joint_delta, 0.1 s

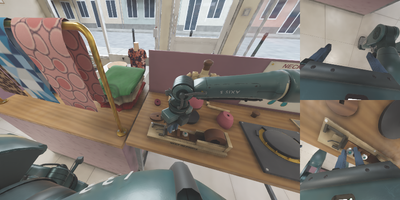R joints 102 17 -104 107 -82 76 -137, 380 -9 845, 0 0 -100, 70 -71 0, 23. L joints 70 88 -148 134 18 -46 78, 105 340 607, -1 0 -100, -1 -100 0, 110. Torso joints 285. Base. Camera 111 22 1222, 73 19 -65, 26 -97 0

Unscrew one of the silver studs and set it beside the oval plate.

R506447512439522516570477 L500500500499501501499500 B500500500
